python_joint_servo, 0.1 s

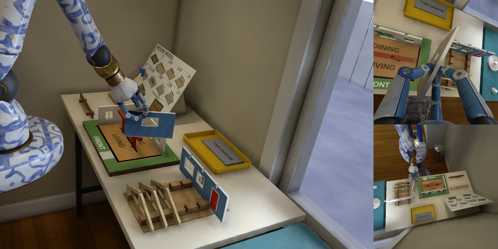R joints 3 12 15 139 72 -18 41, 493 17 210, 58 -15 -80, -28 -96 -2, 3, tips 0 -13 145, 3 5 145, -8 5 143. Torso joints 577. Base. Camera 43 -1010 764, 47 76 -46, 88 -46 13
arm.servo_j([0.051, 0.218, 0.253, 2.434, 1.255, -0.323, 0.707])
arm.gripper.move(0.003)
arm.move_thumb(0.000, -0.013, 0.145)
arm.move_index(0.003, 0.005, 0.145)
arm.move_middle(-0.008, 0.005, 0.143)
torso.move(0.577)
base.move(0.000, 0.000, 0.000)

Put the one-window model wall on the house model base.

arm.servo_j([0.101, 0.199, 0.292, 2.464, 1.031, -0.251, 0.787])
arm.gripper.move(0.010)
arm.move_thumb(0.000, 0.006, 0.134)
arm.move_index(-0.017, -0.010, 0.126)
arm.move_middle(0.012, -0.007, 0.129)
